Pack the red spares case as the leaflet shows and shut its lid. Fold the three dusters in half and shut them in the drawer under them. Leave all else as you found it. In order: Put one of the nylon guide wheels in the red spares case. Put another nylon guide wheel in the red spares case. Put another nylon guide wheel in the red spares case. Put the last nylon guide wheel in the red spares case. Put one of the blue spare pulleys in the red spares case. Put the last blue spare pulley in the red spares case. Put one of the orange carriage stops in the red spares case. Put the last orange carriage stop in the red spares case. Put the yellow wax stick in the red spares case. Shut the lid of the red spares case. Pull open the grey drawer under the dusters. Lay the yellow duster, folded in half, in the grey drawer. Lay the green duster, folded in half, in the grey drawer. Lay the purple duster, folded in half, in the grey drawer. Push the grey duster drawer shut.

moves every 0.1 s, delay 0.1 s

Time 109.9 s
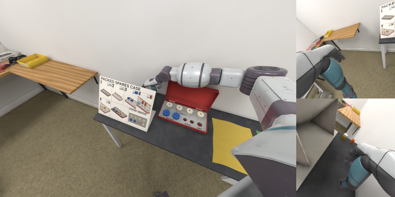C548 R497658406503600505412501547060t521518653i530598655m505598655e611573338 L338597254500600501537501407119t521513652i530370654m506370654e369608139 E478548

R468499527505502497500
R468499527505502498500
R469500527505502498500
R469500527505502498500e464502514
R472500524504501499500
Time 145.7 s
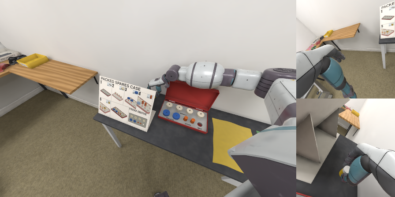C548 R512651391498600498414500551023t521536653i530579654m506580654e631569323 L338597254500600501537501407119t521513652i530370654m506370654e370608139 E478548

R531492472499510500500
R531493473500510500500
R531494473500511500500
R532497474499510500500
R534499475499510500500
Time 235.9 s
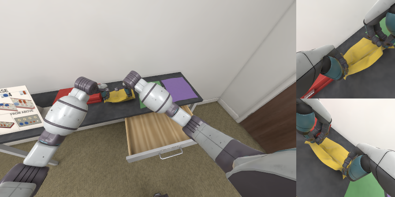C548 R459649389501600499462501593000t525555650i530574652m506560654e563634311 L415650381500600499511499401000t524437648i530420653m507446651e379629254 E486548

R500478501e497491509 L500478500
R500477501e496492509 L500477500
R500476501e495492509 L500476499
R500477500e495492509 L501477499
R499475500e495491510 L500475500
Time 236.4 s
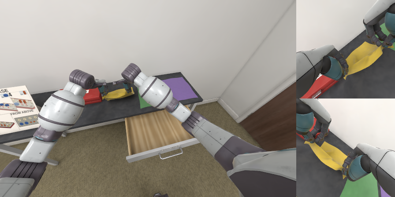C548 R460637389501600499462501593000t525555650i530574652m506560654e561629315 L415638380500600498511498401000t524437648i530420653m507446651e377625258 E486548

R500476500e495490510 L500475499
R500477501499500500500 L500477499
R500476501 L500476500
R500476501 L501477499
R499476500 L500477499
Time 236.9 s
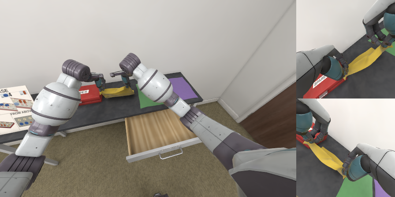C548 R460623390501600499463502593000t525555650i530574652m506560654e558624320 L415625380500600498511498401000t524437648i530420653m507446651e376621263 E486548

R499475500 L500476500e496488510
R500476500 L500476499
R500476501 L500475499
R500477501 L500477499
R500475501 L500476500
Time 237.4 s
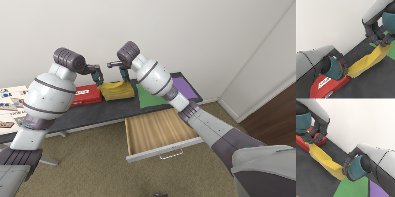C548 R459610390501600499462502593000t525555650i530574652m506560654e555619325 L416612380500600498511499401000t524437648i530420653m507446651e374615268 E486548

R500476500 L500476500
R500476500 L500476500
R500479501 L500479499
R499482501 L500482499
R499486500 L500486500
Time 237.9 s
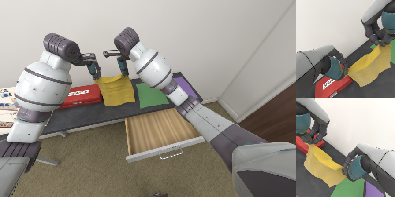C548 R459598390501600498462502593000t525555650i530574652m506560654e551613330 L416599379500600498511498401000t524437648i530420653m507446651e374610273 E486548

R500490500 L500490500
L500495500
R500498500
R500500500
hold
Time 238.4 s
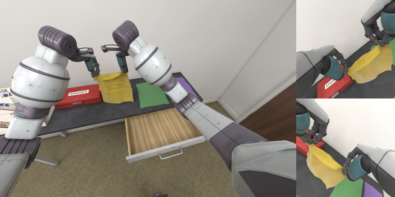C548 R459594390501600498462502593000t525555650i530574652m506560654e551611331 L416596379500600498511498401000t524437648i530420653m507446651e374609274 E486548

hold
hold
hold
hold
hold
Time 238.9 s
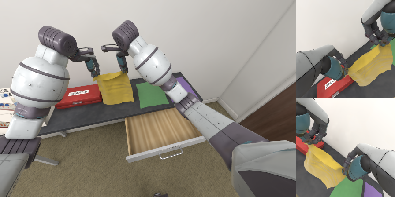C548 R459594390501600498462502593000t525555650i530574652m506560654e551611331 L416596379500600498511498401000t524437648i530420653m507446651e374609274 E486548

hold
hold
hold
B499498500
B496494500
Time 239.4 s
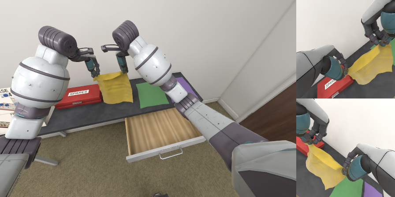C548 R459595390501600498462502593000t525555650i530574652m506560654e551611330 L416596379500600498511498401000t524437648i530420653m507446651e375609274 E486548

B492488500
B488482500
B485477499
B482472499
B479469499
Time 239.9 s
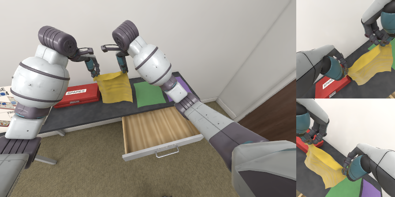C548 R459594390501600498462502593000t525555650i530574652m506560654e553611330 L416596379500600498511498401000t524437648i530420653m507446651e376609274 E486548

B478467500
B477465500
B476464500
B476464499
B477465499
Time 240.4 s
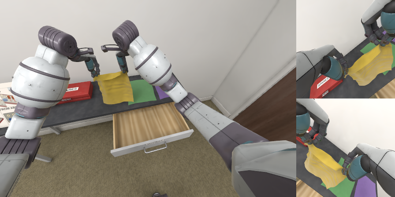C548 R459595390501600498462502593000t525555650i530574652m506560654e553611330 L416596379500600498511498401000t524437648i530420653m507446651e377609273 E486548

B479467499
B481470500
B483474500
B486479500
B489484499
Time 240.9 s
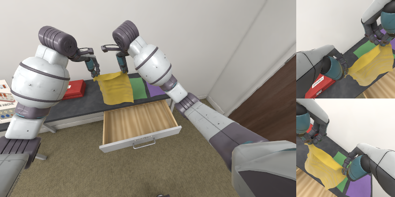C548 R459594390501600498462502593000t525555650i530574652m506560654e551611330 L416596379500600498511498401000t524437648i530420653m507446651e375609274 E486548

B493490499
B497496500
hold
hold
hold
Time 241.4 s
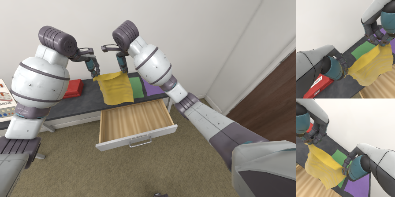C548 R459595390501600498462502593000t525555650i530574652m506560654e551611331 L416596379500600498511498401000t524437648i530420653m507446651e374609274 E486548

hold
hold
hold
hold
hold
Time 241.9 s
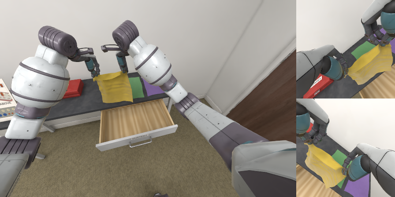C548 R459594390501600498462502593000t525555650i530574652m506560654e550611331 L416596379500600498511498401000t524437648i530420653m507446651e374609274 E486548

E502501
E515510
E536524
E550533
E544530
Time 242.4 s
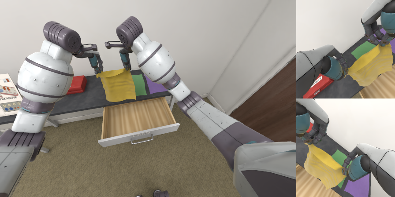C551 R473593393501600498470502595000t525555650i530574652m506560654e559610326 L428595386500600498502498400000t524437648i530420653m507446651e378608285 E491551

hold
hold
hold
hold
hold
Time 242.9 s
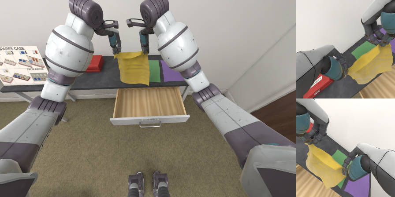C556 R493592396501600498482502598000t525555650i530574652m506560654e570608319 L448593394499600498490498401000t524437648i530420653m507446651e386606300 E498556

hold
hold
hold
hold
hold
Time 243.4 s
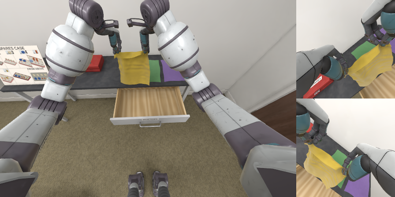C556 R493592396501600498482502598000t525555650i530574652m506560654e570608319 L448593394499600498490498401000t524437648i530420653m507446651e386606300 E498556

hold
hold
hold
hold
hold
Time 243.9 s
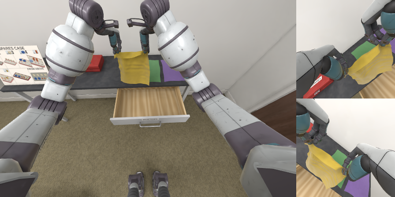C556 R493592396501600498482502598000t525555650i530574652m506560654e570608319 L448593394499600498490498401000t524437648i530420653m507446651e386606300 E498556

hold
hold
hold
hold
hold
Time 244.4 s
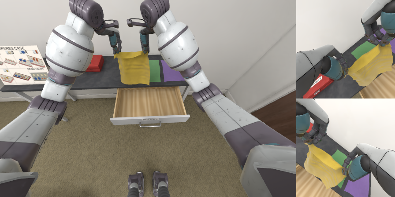C556 R493592396501600498482502598000t525555650i530574652m506560654e570608319 L448593394499600498490498401000t524437648i530420653m507446651e386606300 E498556

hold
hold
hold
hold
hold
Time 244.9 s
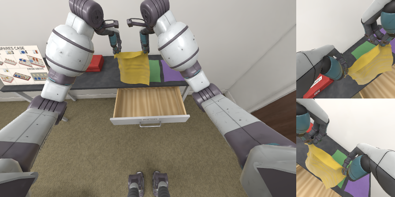C556 R493592396501600498482502598000t525555650i530574652m506560654e570608319 L448593394499600498490498401000t524437648i530420653m507446651e386606300 E498556

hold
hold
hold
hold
R500501497 L500501496
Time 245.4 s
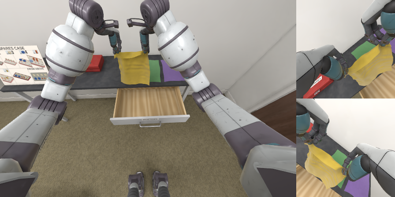C556 R493592396501600498482502598000t525555650i530574652m506560654e570608319 L448593394499600498490498401000t524437648i530420653m507446651e386606300 E498556

R500501493 L500501492
R499502488 L499502488
R499502484 L499502485
R499504480 L498504480
R498505478 L499505477
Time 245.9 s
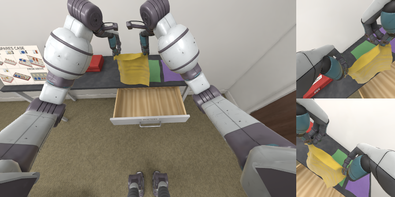C556 R493593390500600499482501598000t525555650i530574652m506560654e572612316 L448594388499600499490499401000t524437648i530420653m507446651e383609296 E498556

R498505477 L499505476
R498505477 L498505477
R499506477 L498505477
R499505478 L499505476
R499505477e504506494 L499505476
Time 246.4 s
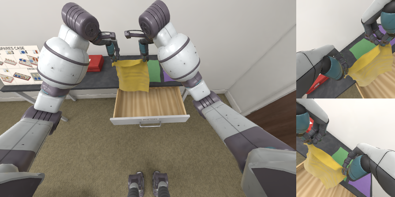C556 R492596378500600499482501598000t525555650i530574652m506560654e573617312 L447597376499600499490499401000t524437648i530420653m507446651e379613288 E498556

R498506477e511501496 L498505477e483497486
R498507478e518496499 L499506477e476490485
R499507479e521493500 L498507478e480494485
R499510479e521493499 L499511478e488503483
R499511480e521493499 L499511479
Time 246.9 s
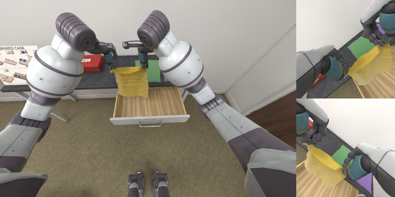C556 R491599365501600499482501598000t525555650i530574652m506560654e582616310 L447600363499600499490499401000t524437648i530420653m507446651e370612280 E498556

R499512480e521492498 L499512480
R500514480e521492498 L499514480
R499512480e520490499 L499513480
R499513481e519490500 L499514480
R499512481e517490499 L499513480
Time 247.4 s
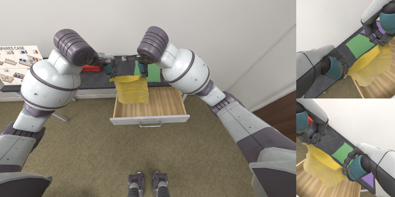C556 R491606355501600499482501598000t525555650i530574652m506560654e593611310 L446607352499600499490499401000t524437648i530420653m507446651e366615269 E498556

R499514480e511498496 L499514480
R499514481 L499514481
R499516482 L499516482
R500516485 L499516484
R501517487 L500518486
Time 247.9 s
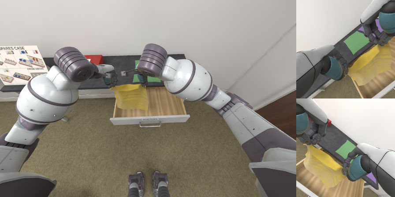C556 R490614345500600499482501598000t525555650i530574652m506560654e597613306 L446615342499600498490498401000t524437648i530420653m507446651e362618258 E498556

R501518488 L501518488
R500515491 L501515490
R500511494 L500511494
R500508496 L500509496
R500504497
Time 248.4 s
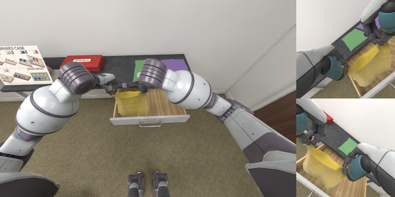C556 R491622340501600498482502598000t525555650i530574652m506560654e599617301 L446623337499600498490498401000t524437648i530420653m507446651e360620251 E498556

L500502499
R500500500
hold
hold
hold
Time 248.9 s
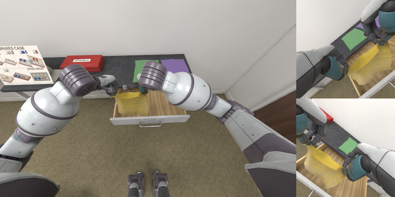C556 R491622339501600498482502598000t525555650i530574652m506560654e599617301 L446624336499600498490498401000t524437648i530420653m507446651e360620251 E498556

hold
hold
hold
hold
hold
